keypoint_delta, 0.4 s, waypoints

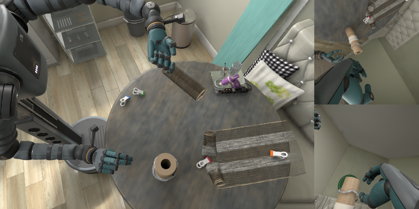R -101 641 112, 98 10 -17, 5 -97 -24, 28, tips 15 25 124, 23 68 125, 6 68 125, -10 40 66, -21 39 59. L 48 398 348, 28 -48 -83, 1 -87 50, 9, tips 17 -30 106, 18 -64 108, 6 -43 74, -10 -41 66, -21 -39 60. Camera 1595, 0 89 46, 100 0 0

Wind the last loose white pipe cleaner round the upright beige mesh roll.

done
